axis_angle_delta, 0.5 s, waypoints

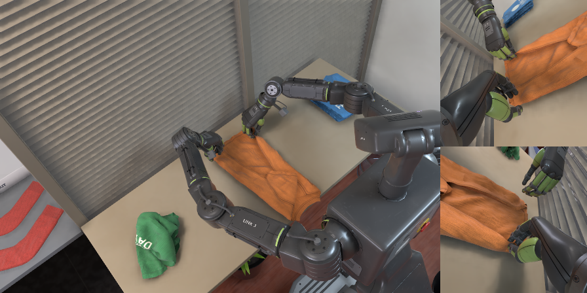R 618 -80 32, 0 -5 -100, 28 96 -5, 0, tips 17 47 121, 22 60 126, 4 56 124, -12 53 122, -28 55 110. L 628 115 66, 1 0 -100, -18 98 0, 24, tips 15 -27 125, 21 -66 125, 4 -66 126, -13 -67 121, -28 -69 109. Base. Camera -163 561 1290, 52 -31 -79, -63 -76 -12

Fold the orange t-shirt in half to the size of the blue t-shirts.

right position: 0.2 1.6 1.0; rotation: -0.87 0.05 0.49 9.5; thumb: 0.1 1.8 -0.9; index: -0.2 -1.6 -0.6; middle: 0.0 -0.6 -0.3; ring: 0.0 0.0 0.0; little: 0.0 0.0 0.0
left position: 0.0 0.0 0.0; gripper: 2.3; thumb: 0.0 0.0 0.0; index: 0.0 0.0 0.0; middle: 0.0 0.0 0.0; ring: 0.0 0.0 0.0; little: 0.0 0.0 0.0
base: 0.0 0.0 0.0
